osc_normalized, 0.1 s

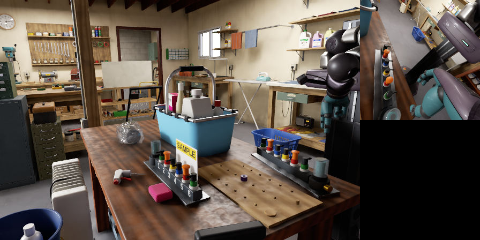R 354 159 209, 0 0 -100, -82 -58 0, 60, tips 15 9 124, 24 85 125, 6 85 125, -10 40 66, -21 39 60. Base. Camera 1165 652 435, -44 -87 -22, -89 45 -3

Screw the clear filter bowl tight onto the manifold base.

[-0.003, -0.003, -0.005, 0.000, -0.005, 0.008, -0.25, 0.000, 0.000, 0.000, 0.000, 0.000, 0.000, 0.000, 0.000, 0.000, 0.000, 0.000, 0.000, 0.000, 0.000, 0.000, 0.000, 0.000, 0.000]
